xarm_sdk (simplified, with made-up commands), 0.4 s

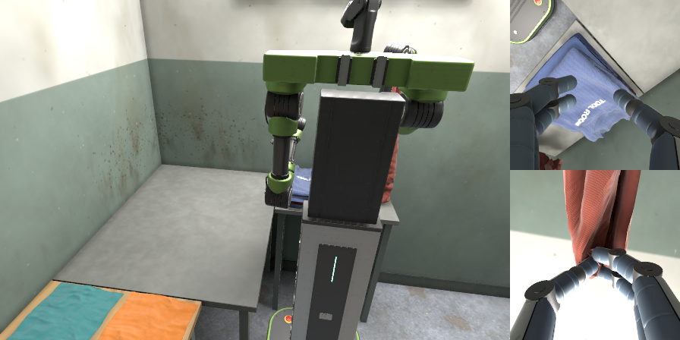R 592 -246 1540, 90 3 -42, -15 96 -24, 0, tips 0 -5 145, 12 5 147, -12 7 146. L 424 237 1103, 17 1 -98, 73 67 14, 40, tips 0 29 145, 12 -28 146, -12 -28 146. Base. Camera -1012 144 1760, 88 14 -46, 17 -99 2
right.set_servo_cartesian([591.7, -245.8, 1540.3, -150.8, 60.9, -145.3])
right.set_gripper_position(0)
right.move_thumb(0.0, -4.7, 144.6)
right.move_index(11.5, 5.4, 147.1)
right.move_middle(-11.5, 7.1, 146.1)
left.set_servo_cartesian([424.2, 237.2, 1102.7, 172.1, 6.3, 131.8])
left.set_gripper_position(268)
left.move_thumb(0.0, 29.1, 145.3)
left.move_index(11.5, -27.7, 146.4)
left.move_middle(-11.5, -27.9, 146.4)
base.move(0.0, 0.0, 0.0)

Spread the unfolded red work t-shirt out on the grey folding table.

right.set_servo_cartesian([591.1, -245.7, 1541.8, -150.6, 61.1, -145.1])
right.move_thumb(0.0, 24.0, 124.6)
right.move_index(11.5, -19.6, 131.9)
right.move_middle(-11.5, -16.9, 132.9)
left.set_servo_cartesian([424.2, 237.1, 1102.7, 172.1, 6.3, 131.8])
left.set_gripper_position(270)
left.move_thumb(0.0, 29.6, 145.1)
left.move_index(11.5, -27.9, 146.3)
left.move_middle(-11.5, -28.2, 145.9)
base.move(0.0, -0.1, 0.0)
